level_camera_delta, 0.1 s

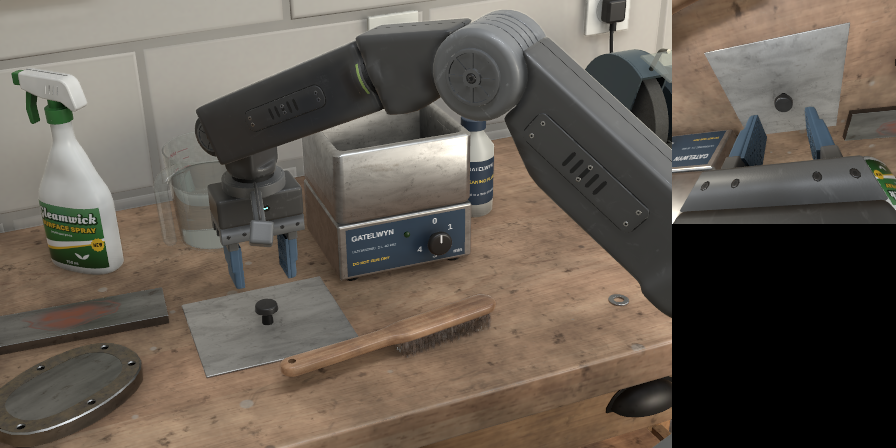R -112 520 926, 0 100 0, -94 0 -33, 50. Camera 598, -2 45 89, 100 5 0

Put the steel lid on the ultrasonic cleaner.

R500516500500502500500
